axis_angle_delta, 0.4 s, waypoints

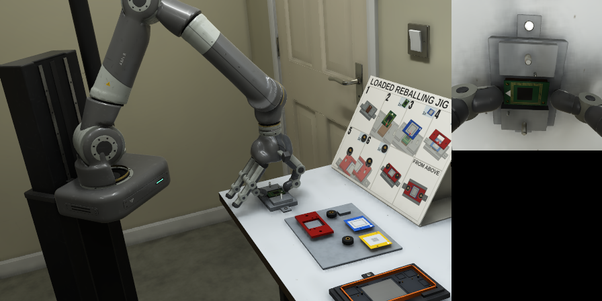R 468 213 26, -1 -1 -100, -69 -72 1, 47, tips 0 -36 157, 30 122 159, 0 35 160, -30 122 159. Base. Camera 1036 -916 644, -50 79 -35, 86 49 -13

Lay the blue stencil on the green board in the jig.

position: 1.5 -0.5 2.4; rotation: -0.01 0.04 1.00 0.6; gripper: 4.8; thumb: 0.0 0.0 0.0; index: 0.0 0.1 -0.1; middle: 0.0 0.0 0.0; ring: 0.0 0.1 -0.1
base: 0.0 0.0 0.0
